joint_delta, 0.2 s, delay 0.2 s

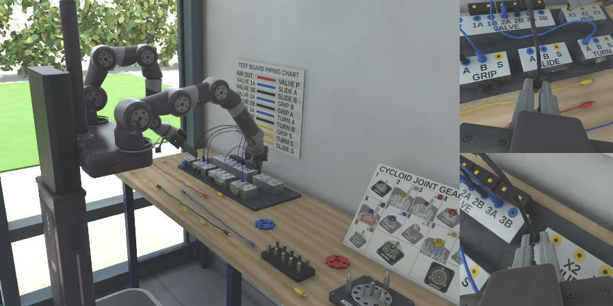R joints 2 80 -10 75 -99 -27 63, 671 -115 842, 48 43 -77, 67 -74 0, 11. L joints -13 20 57 106 -10 -51 -1, 449 68 895, 69 -30 -66, -40 -92 0, 11. Torso joints 741. Base. Camera -545 -1552 1517, 56 76 -31, 81 -59 1

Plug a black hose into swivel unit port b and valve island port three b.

R432537492431467533599489 L645500502509367492484489
